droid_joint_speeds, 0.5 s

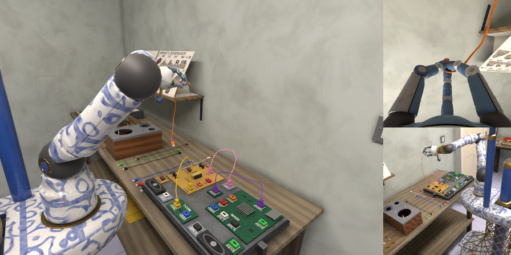R joints 60 49 118 128 59 -67 -156, 557 142 466, 97 12 -23, -3 93 36, 1, tips 0 -9 147, 7 4 146, -8 5 147. Torso joints 564. Base. Camera 17 -637 588, 57 75 -33, 80 -60 2

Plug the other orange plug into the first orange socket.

[0.11, 0.30, -0.52, -0.35, -0.64, 1.45, 0.12, 1.00, 0.000, 0.000, 0.000, 0.000, 0.000, 0.000, 0.000, 0.000, 0.000, 0.001, 0.000, 0.000, 0.000]
